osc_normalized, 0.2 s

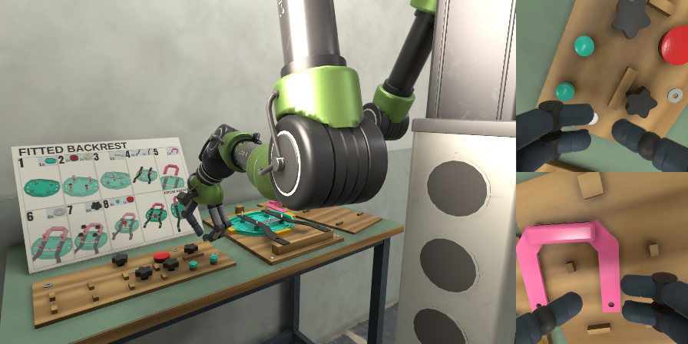R 576 -251 54, -1 10 -99, 1 -99 -10, 29, tips 0 -24 129, 12 22 131, -12 22 131. L 379 199 58, 6 2 -100, 93 35 6, 14, tips 0 16 130, 12 -15 130, -12 -15 130. Base. Camera -286 511 355, 80 -56 -19, -57 -82 0

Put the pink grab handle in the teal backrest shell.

[0.003, -0.005, -0.052, 0.000, 0.000, 0.000, 0.52, 0.000, 0.000, 0.000, 0.000, 0.000, 0.000, 0.000, 0.000, 0.000, 0.000, 0.000, 0.000, 0.000, 0.000, 0.000, 0.77, 0.000, 0.000, 0.000, 0.000, 0.000, 0.000, 0.000, 0.000, 0.000, 0.000, 0.000, 0.000]
